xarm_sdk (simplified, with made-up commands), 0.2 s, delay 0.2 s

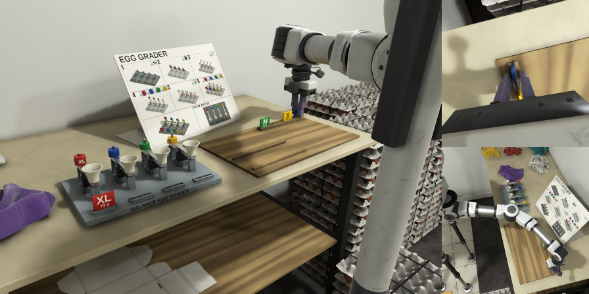R 869 -250 39, 0 0 -100, -97 -25 0, 21. Base. Camera -153 518 423, 84 -38 -39, -41 -91 1
arm.set_servo_cartesian([868.9, -250.3, 38.5, -180.0, -0.2, -75.3])
arm.set_gripper_position(161)
base.move(0.0, 0.0, 0.0)

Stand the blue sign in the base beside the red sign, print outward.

arm.set_servo_cartesian([868.9, -250.3, 38.8, -180.0, -0.2, -75.3])
arm.set_gripper_position(0)
